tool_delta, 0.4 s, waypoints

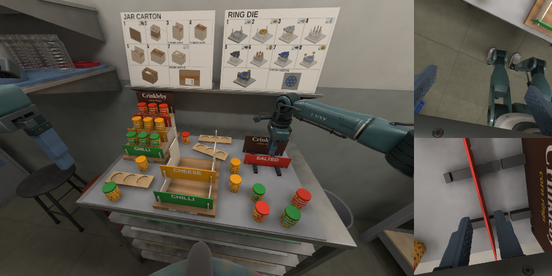R 275 387 454, 0 100 0, 15 0 99, 28. L -304 171 166, 0 100 0, 100 0 4, 110. Base. Head -2 36. Camera 502, 0 59 81, 100 0 0

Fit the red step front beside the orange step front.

R500500565500500499500 B500500500
